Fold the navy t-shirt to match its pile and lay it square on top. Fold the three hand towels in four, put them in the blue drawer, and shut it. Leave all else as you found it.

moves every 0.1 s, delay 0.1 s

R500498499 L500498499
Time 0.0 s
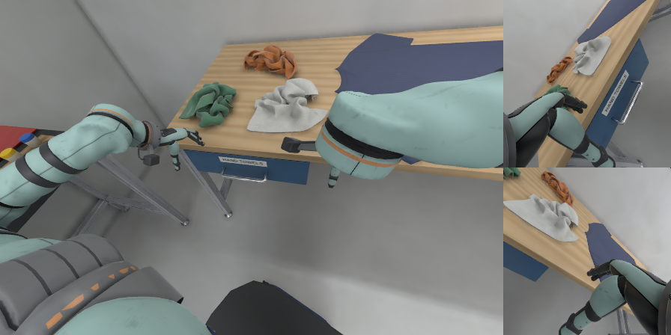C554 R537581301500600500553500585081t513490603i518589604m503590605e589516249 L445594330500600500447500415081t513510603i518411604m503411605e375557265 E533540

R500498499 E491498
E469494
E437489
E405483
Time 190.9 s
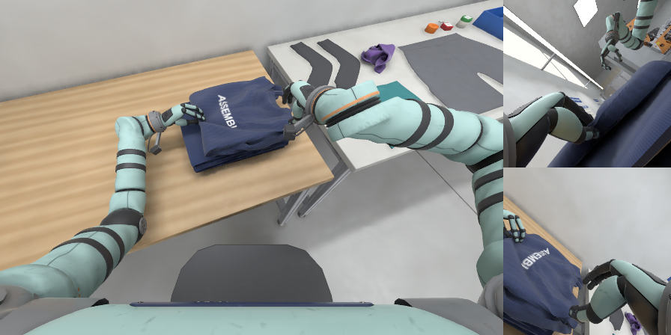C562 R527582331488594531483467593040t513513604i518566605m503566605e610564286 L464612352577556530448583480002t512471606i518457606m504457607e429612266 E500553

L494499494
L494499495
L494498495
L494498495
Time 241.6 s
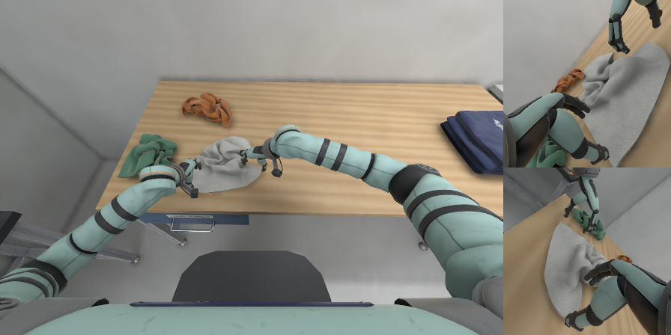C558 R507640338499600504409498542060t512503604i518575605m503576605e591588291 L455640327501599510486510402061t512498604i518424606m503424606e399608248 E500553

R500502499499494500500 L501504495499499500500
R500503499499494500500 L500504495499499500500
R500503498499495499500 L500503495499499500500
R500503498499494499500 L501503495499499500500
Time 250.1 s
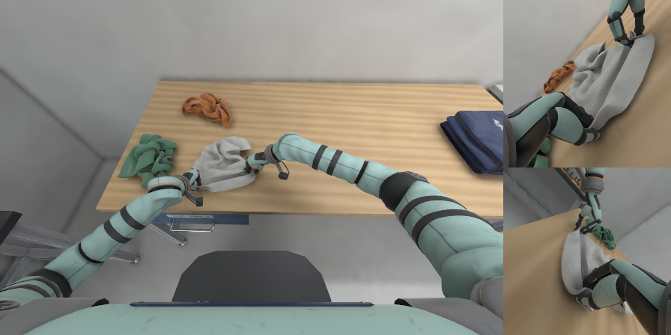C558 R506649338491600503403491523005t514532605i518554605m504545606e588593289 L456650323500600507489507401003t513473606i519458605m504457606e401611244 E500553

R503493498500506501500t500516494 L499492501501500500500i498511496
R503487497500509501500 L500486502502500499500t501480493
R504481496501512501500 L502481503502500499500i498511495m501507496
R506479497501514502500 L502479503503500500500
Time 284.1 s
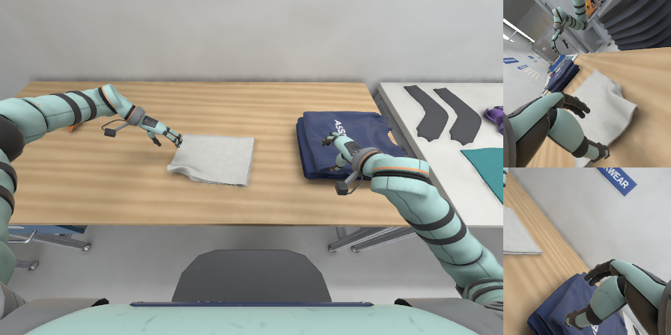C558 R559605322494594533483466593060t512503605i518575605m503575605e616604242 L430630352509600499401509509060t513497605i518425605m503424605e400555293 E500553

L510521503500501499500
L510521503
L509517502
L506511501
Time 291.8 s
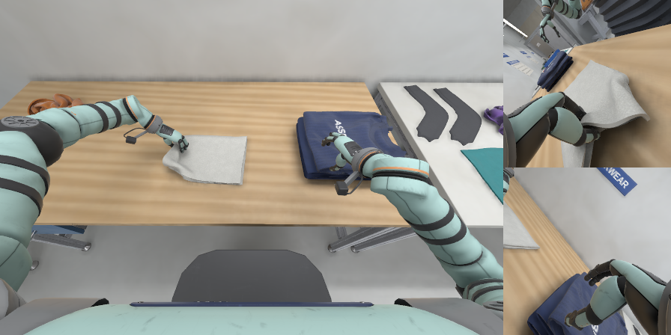C558 R559605322494594533483466593060t512503605i518575605m503575605e616604242 L437640354502600500400502509004t512473605i516457606m504457605e407561296 E500553

L512483498501499509500
L512484498500500509500
L511487499500500507500
L508491499500499505500
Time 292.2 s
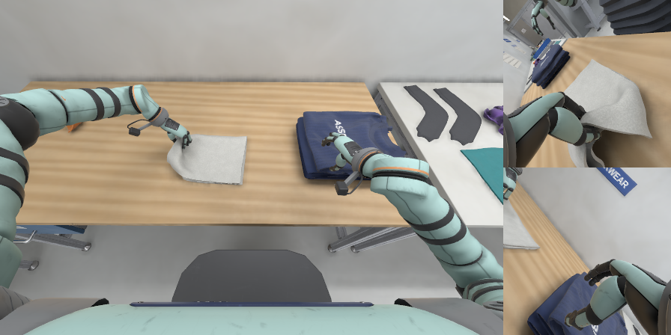C558 R559605322494594533483466593060t512503605i518575605m503575605e616604242 L441633354487599501401487508004t513474606i518458606m504457605e406551297 E500553

L504495498
hold
hold
hold
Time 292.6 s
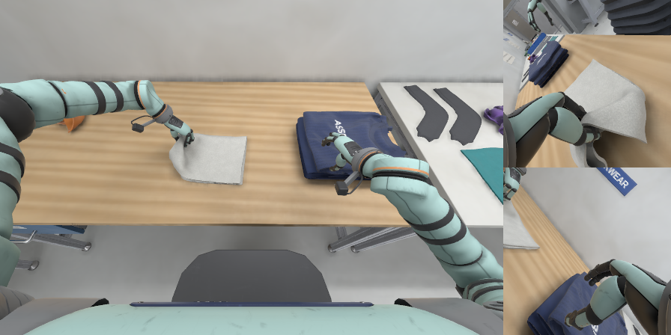C558 R559605322494594533483466593060t512503605i518575605m503575605e616604242 L443631354483599501402483507004t513474606i518458606m504457605e407548298 E500553

hold
hold
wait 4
L505494499501500503500
L511488499501500506500
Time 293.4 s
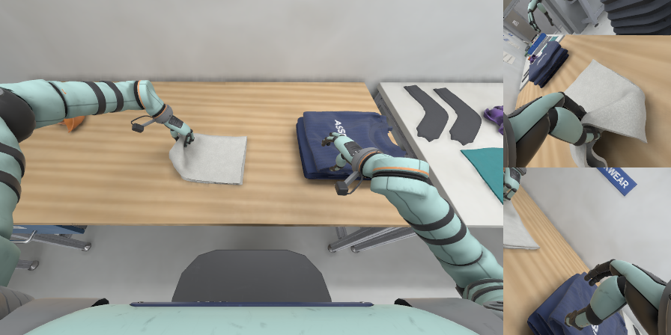C558 R559605322494594533483466593060t512503605i518575605m503575605e616604242 L443631354483599501402483507004t513474606i518458606m504457605e407548298 E500553

L518483498501500510500
L523480497501499513500
L526482497500499514500
L528486498500499514500
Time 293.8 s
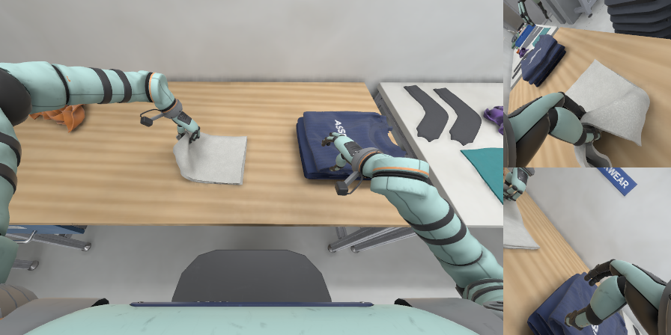C558 R559605322494594533483466593060t512503605i518575605m503575605e616604242 L450625353469595503405469506004t513474606i518458605m504457605e413539301 E500553

L528491498501499515500
L527495497501500515500
L527496497501500515500
L528497497502500515500
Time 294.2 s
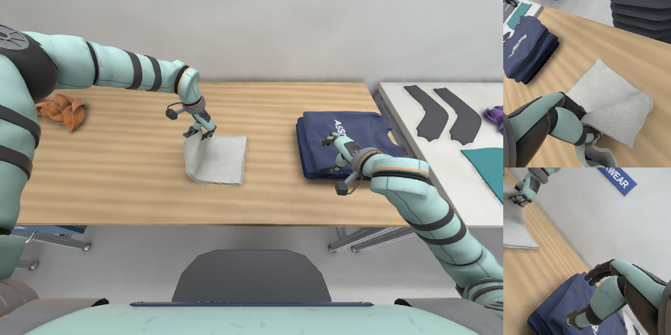C558 R558605322494594533483466593060t512503605i518575605m503575605e616604242 L461621353449586503414449505004t513474606i518458605m504458605e428532305 E500553

L528499497501500515500
L528503497501500515500
L527508497501501515500
L525513497501501514500
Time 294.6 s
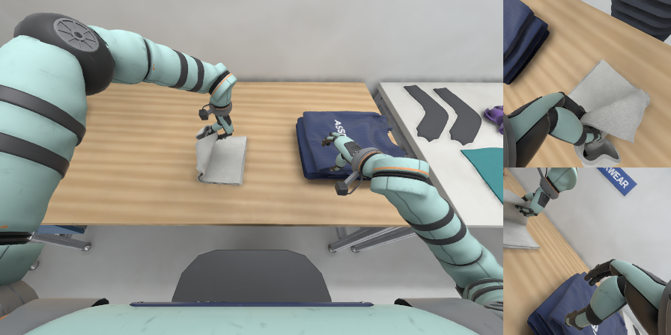C558 R558605322494594533483466593060t512503605i518575605m503575605e616604242 L473621352430572504428430504003t513474606i517459605m504458604e448533308 E500553

L520513498501500511500
L513510498501500508500e524524496
L506504498e510515498
hold
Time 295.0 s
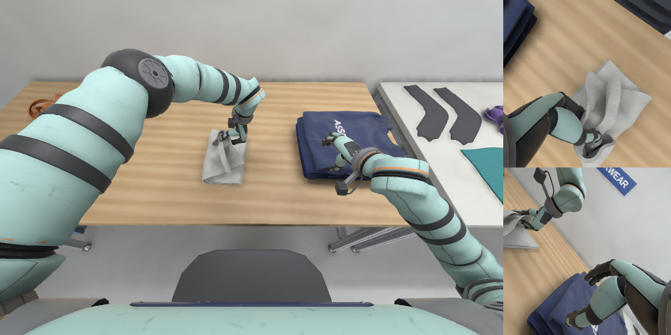C558 R558605322494594533483466593060t512503605i518575605m503575605e615604242 L482626352419558504442419504003t513475606i517459605m504458604e464543306 E500553

hold
L498499499
L499499499
hold
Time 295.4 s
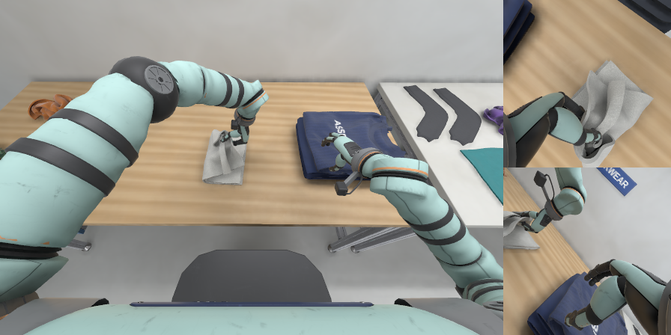C558 R558605322494594533483466593060t512503605i518575605m503575605e616604242 L482627352419558505442418503003t513475606i517459605m504458604e465544306 E500553

hold
hold
hold
hold
L501501498500500501500
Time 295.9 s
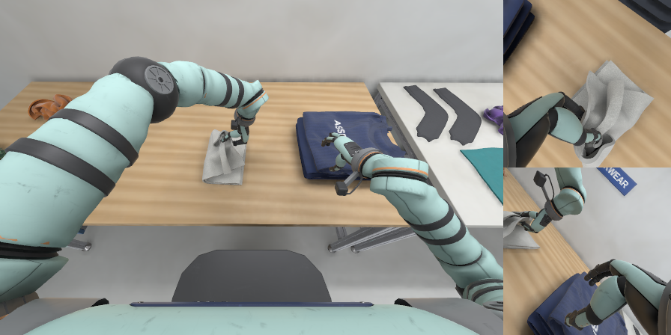C558 R558605322494594533483466593060t512503605i518575605m503575605e616604242 L482627352419558505442418503003t513475606i517459605m504458604e465544306 E500553

L503504498
L506507497500500501500e505516499
L507508498501500502500e505520498
L506510497e508520498
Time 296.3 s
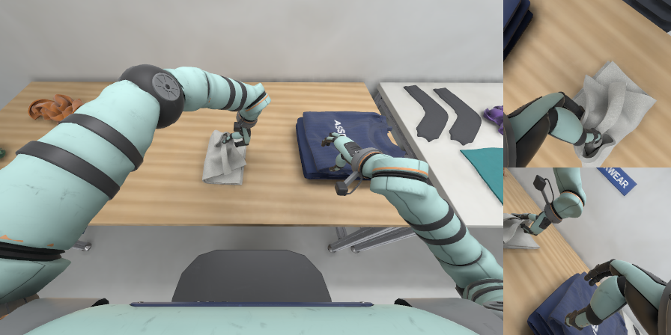C558 R558605322494594533483466593060t512503605i518575605m503575605e616604242 L484629352418557505443418504003t513475606i517459605m504458604e466547306 E500553

L506511497500500502500e510521494
L505512497e510519493
L504512497
L502509498
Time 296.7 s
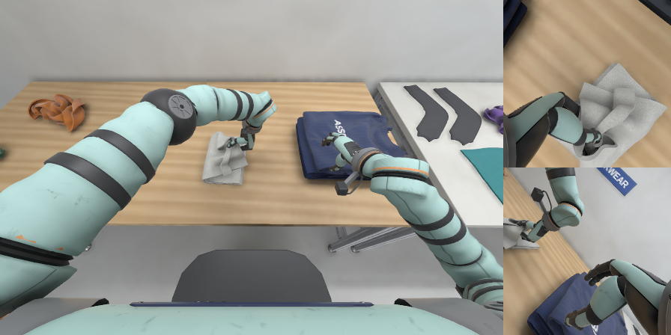C558 R558605322494594533483466593060t512503605i518575605m503575605e616604242 L487634351416554504446416503003t513475606i517459605m504458604e470555304 E500553

L501506498
L500503498
hold
hold
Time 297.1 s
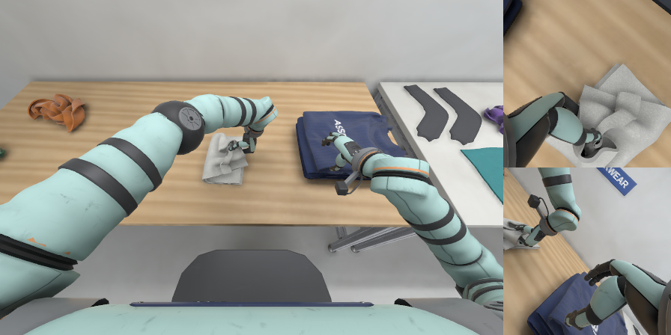C558 R558605322494594533483466593060t512503605i518575605m503575605e616604242 L488638350416554505446416503003t513475606i517459605m504458604e472559302 E500553

hold
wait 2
L498498498
L497498498
hold
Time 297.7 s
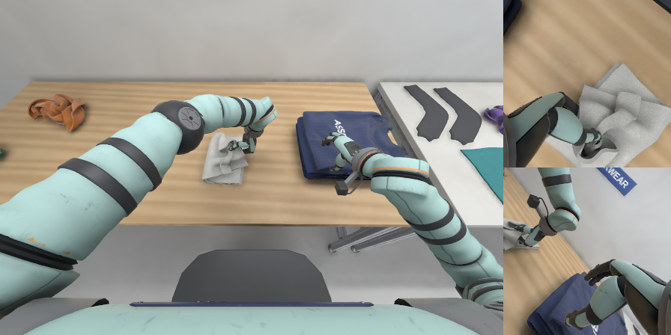C558 R558605322494594533483466593060t512503605i518575605m503575605e616604242 L488638350416554505446416503003t513475606i517459605m504458604e472559303 E500553

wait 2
Lt501482494i499507497m500502499
L500498499t500492497i500496500m499493501
Lt500503498i501485501m499486501
Lt500508499i501483501m500483501
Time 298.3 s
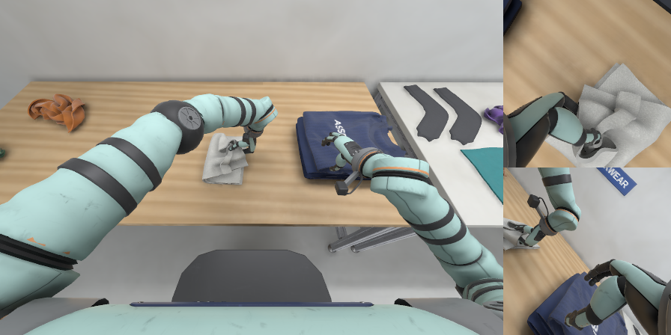C558 R558605322494594533483466593060t512503605i518575605m503575605e616604242 L488638351416554505446416503006t513474605i517456605m504454605e472559303 E500553

Lt500510499i500483499m500485499
Lt500507500i500491499m500492500
Lm500498500
hold
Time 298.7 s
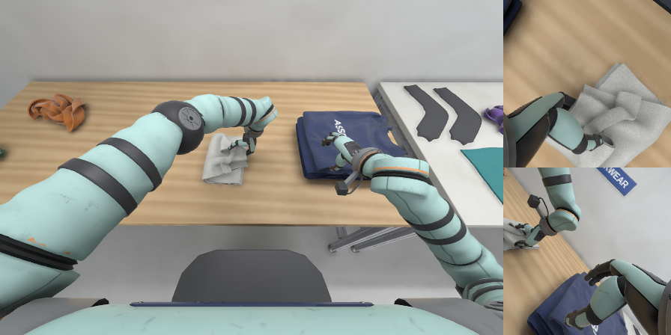C558 R558605322494594533483466593060t512503605i518575605m503575605e616604242 L488638351416554505446416503031t513482604i518439605m503438605e472559303 E500553

Lt500499500i500501500
L500498498t500499500
hold
L500498499
L501498499
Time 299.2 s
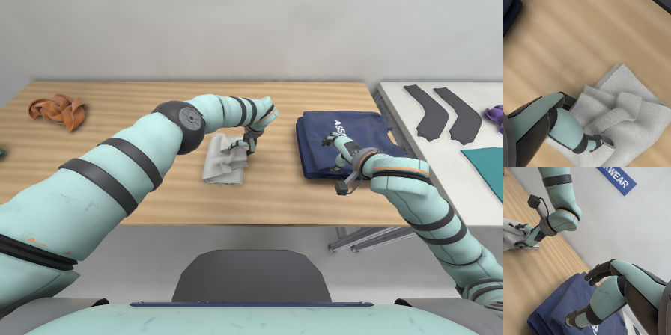C558 R558605322494594533483466593060t512503605i518575605m503575605e616604242 L488638351416554505446416503030t513482604i518440605m503439605e472559303 E500553

L501498498
L500497498
hold
L499498498
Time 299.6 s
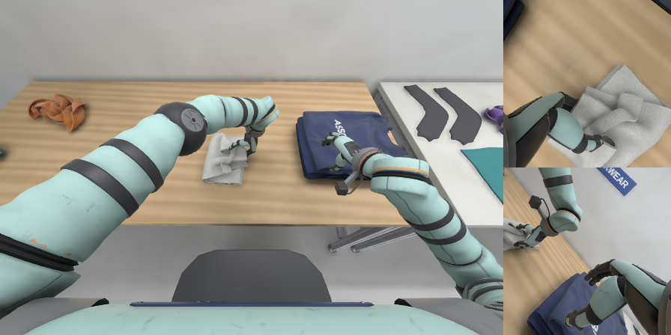C558 R558605322494594533483466593060t512503605i518575605m503575605e616604242 L489637351416554505446416503030t513482604i518440605m504439605e473559302 E500553

hold
hold
L505498498500500498500
L513497498500500497500
L520496498500500495500
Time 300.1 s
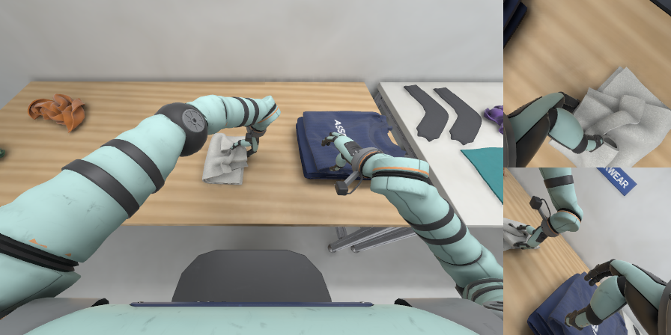C558 R558605322494594533483466593060t512503605i518575605m503575605e616604242 L491637350417556505444417503030t513482604i518440605m504439605e473559302 E500553

L524493497500500493500e508508494
L522488496500500490500e495495503
L517483496500500488500
L512477496499500487500
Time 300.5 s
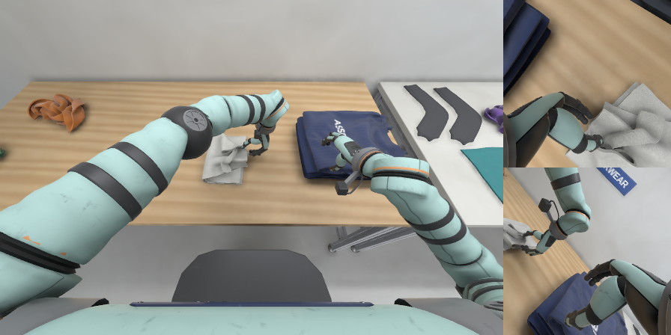C558 R558605322494594533483466593060t512503605i518575605m503575605e615604242 L501634350424565504435424504030t513482604i518440605m504439605e475560301 E500553

L508474496499500486500
L503475497499500486500
L497478498499500486500
L492479499499500486500
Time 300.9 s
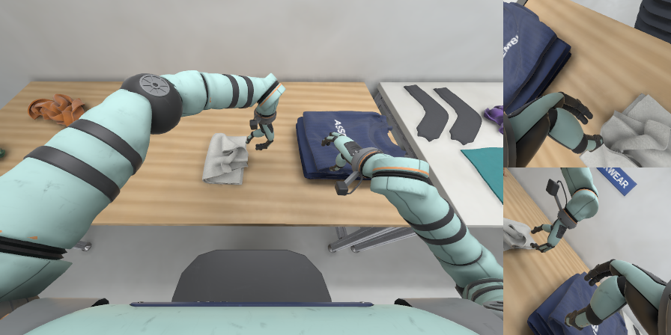C558 R558605322494594533483466593060t512503605i518575605m503575605e616604242 L506625349439579504421439505030t513482604i518440605m504439605e464550306 E500553

L488480500499500486500
L483481501499500486500
L480482502498500486500
L476483503498499487500
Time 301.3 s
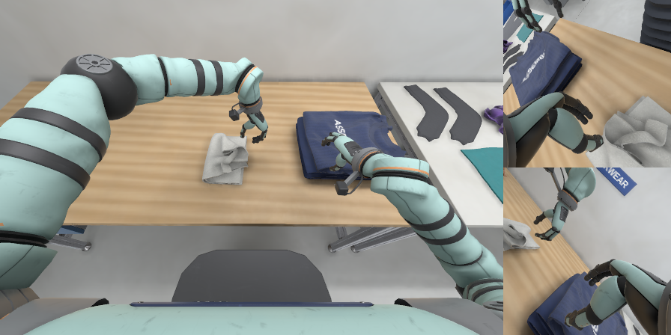C558 R558605322494594533483466593060t512503605i518575605m503575605e616604242 L501617349457590504410457505030t513482604i518440605m504439605e447544309 E500553

L473485503499499488500
L477489502499500490500
L483493501499500493500
L491495500
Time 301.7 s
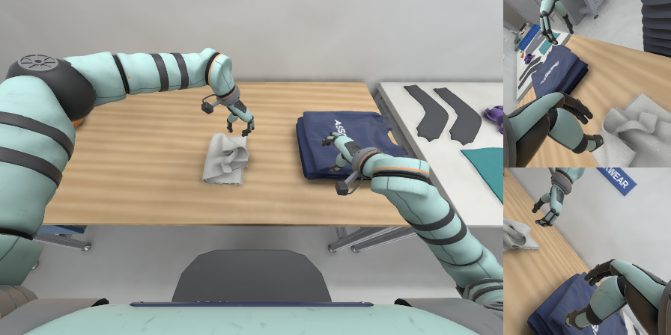C558 R559605322494594533483466593060t512503605i518575605m503575605e616604242 L492612351473596502404473505030t513482604i518440605m504439605e431544307 E500553

hold
hold
hold
hold
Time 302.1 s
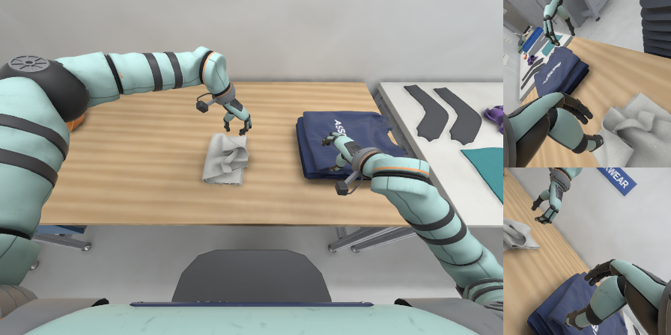C558 R558605322494594533483466593060t512503605i518575605m503575605e616604242 L491611351474597502404474505030t513482604i518440605m504439605e428544306 E500553

hold
R491498499499497499500t500505500i500495500m500496500 L497498500500500498500t500506500i500494500m500494500
R482498499498493498500 L495497502500500497500t500510500i500490500m500490500
R473497499497488498500t500502500i499500500m500499500 L493496503500500496500
R466497499495485498500t500505500i500498500m500498500 L491496504500500494500
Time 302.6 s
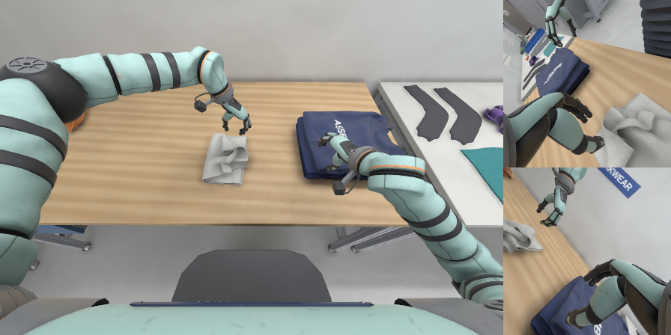C558 R555605322494595531478468592054t512506605i518572605m503573605e615604245 L490611352476597502403476505039t513486604i518435605m503435605e427544306 E500553

R463497499494484497500t500501500i500499500 L490496504500500494500
R463497499495484497500t500504500i500497500 L491496505500500494500
R463497499495484497500t500499500i500499500 L491496505500500494500
R462497499494483497500 L490496505500500494500
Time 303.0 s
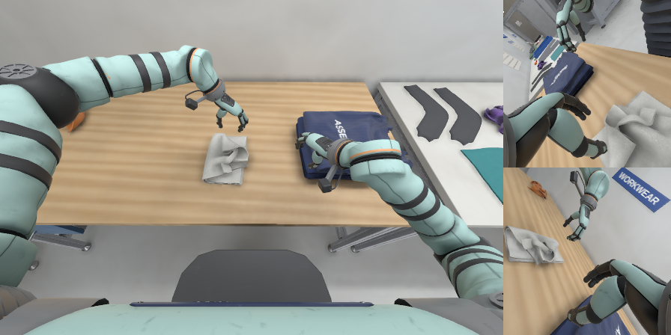C559 R540604321492597523456476586049t513509605i518571605m503571605e611602259 L487610354485599501401485505049t513492604i518430605m503430605e423546305 E500553

R462497499494483497500t500499500 L490496505499500494500
R462498500494484498500 L490497505499500493500
R462498500495484498500e474494528 L490498506500500493500
R462498500495484497500e472494527 L490498506500500494500
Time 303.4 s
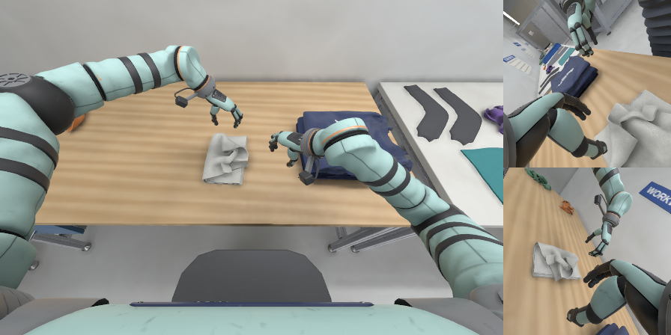C559 R523604321492599512435486574050t512508605i517570605m503571605e602598274 L483609357495600500400495506049t513492604i518430605m503429605e419549304 E500553

R461498500496484496500e469491528 L490499506500500494500
R461499500496485494500e467489527 L491499506500500494500
R462500501497485493500 L490499506500500495500
R461501502497485493500 L490499506500500495500
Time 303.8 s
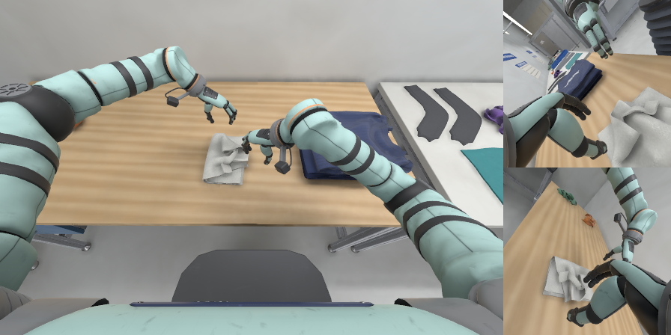C559 R506605321498600503418497557050t512508605i517570605m503571605e589594286 L479609360504600500400504506049t513492604i518430605m503429605e418552303 E500553

R461502503497485494500 L490499507500500494500
R461503504498485494500 L490499507500500494500
R461504505498485493500 L490499508500500495500
R461505504497484493500 L490500508500500495500
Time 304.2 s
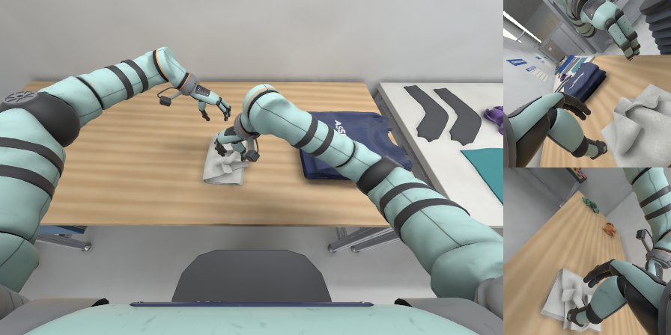C558 R489606323509600499407509537050t512508605i517570605m503571605e572588296 L475609364513599499401513506049t513492604i518430605m503429605e418555302 E500553

R461505505497485494500e457478511 L490501507500500494500
R462505506498486494500 L490500507500500494500
R470504505499488495500 L492500506500500496500
R479503503499492497500 L496499504500500498500
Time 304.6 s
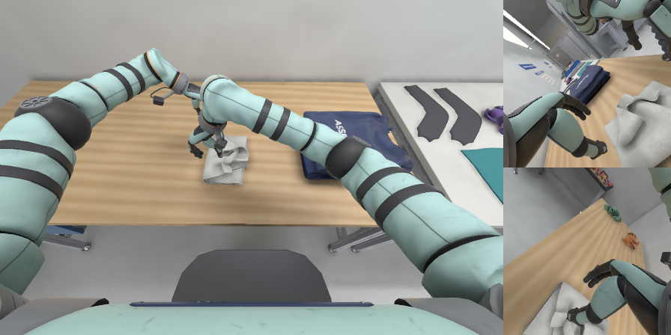C559 R472609325521598498403521514050t512508605i517570605m503571605e552578300 L470610368522598499403522506049t513492604i518430605m503429605e422558303 E500553

R490501501500496499500 L499498501500500499500
hold
hold
hold
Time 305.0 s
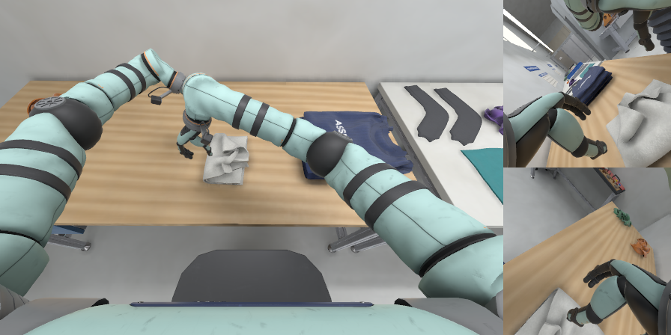C559 R466610327524597499403524506050t512508605i517570605m503571605e544575300 L469610369525597498403525506049t513492604i518430605m503429605e425559304 E500553

hold
hold
L502498497
hold
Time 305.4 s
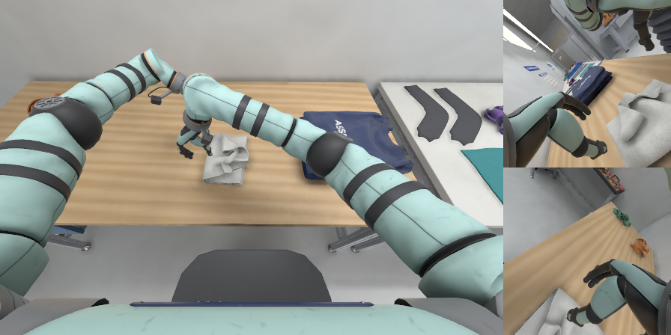C559 R466610327524597499403524506050t512508605i517570605m503571605e544575300 L469610370525597499403525506049t513492604i518430605m503429605e425559304 E500553

L502498497
hold
hold
R501499499 L501499497
R501504499e500503502 L501505497e501507501
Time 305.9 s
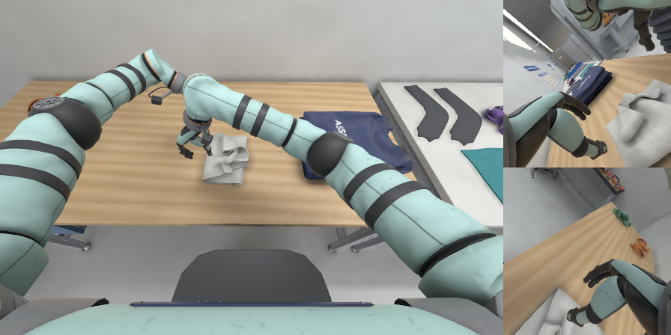C559 R466610327524597499403524506050t512508605i517570605m503571605e544575300 L469610369524597499403524506049t513492604i518430605m503429605e425559304 E500553

R501513499499500500500e502510506 L501513498e497515503
R501521499e503517509 L501521499e494523504
R501524500e504520509 L501525500499500500500e493526504
R501523500e504521509 L501524499e492525504
